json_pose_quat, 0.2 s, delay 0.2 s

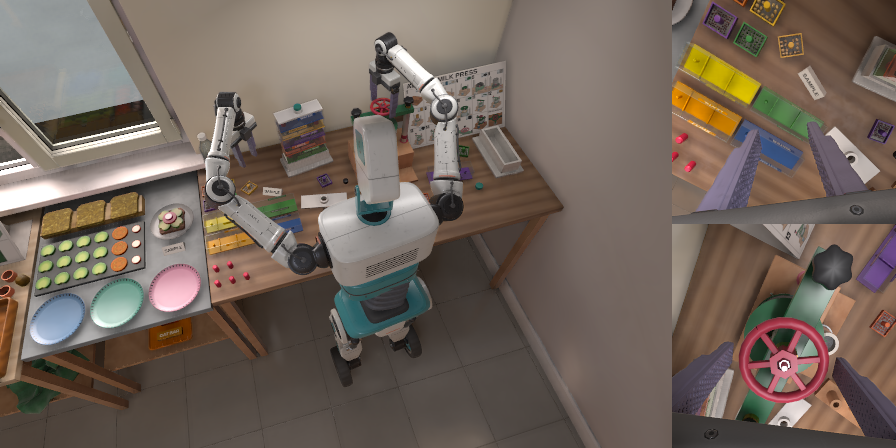R 569 -263 329, 0 0 -100, -98 -19 0, 113. L 538 293 308, 0 0 -100, 56 -83 0, 53. Base. Camera -533 294 1391, 52 -15 -84, -36 -93 -5
{"right": {"position": [0.569, -0.263, 0.329], "rotation": [0.002, 0.770, -0.638, -0.001], "gripper": 0.113}, "left": {"position": [0.538, 0.293, 0.308], "rotation": [0.001, -0.956, -0.294, -0.001], "gripper": 0.053}, "base": [0.000, 0.000, 0.000]}

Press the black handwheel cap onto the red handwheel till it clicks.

{"right": {"position": [0.561, -0.254, 0.375], "rotation": [-0.002, 0.762, -0.648, 0.000]}}
